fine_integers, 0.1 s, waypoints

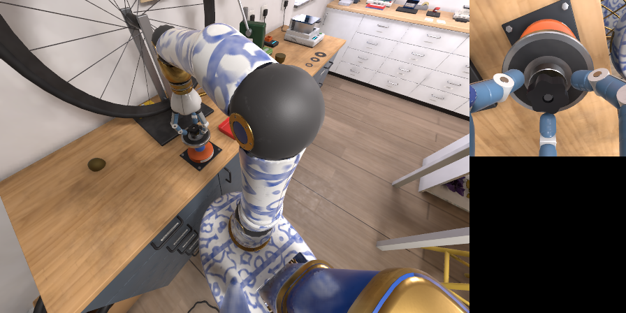R 409 6 154, 0 1 -100, -83 55 1, 51, tips 0 -34 147, 28 17 146, -29 17 147. Base. Camera -1 111 554, 47 -32 -83, -57 -82 0
40864,627,15407,-14830,27621,150,5105,0,-3391,14696,2846,1690,14606,-2899,1692,14666,0,0,0

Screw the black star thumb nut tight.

40878,585,15344,-15540,27292,139,5129,0,-3388,14701,2817,1645,14599,-2944,1673,14641,-6,24,0
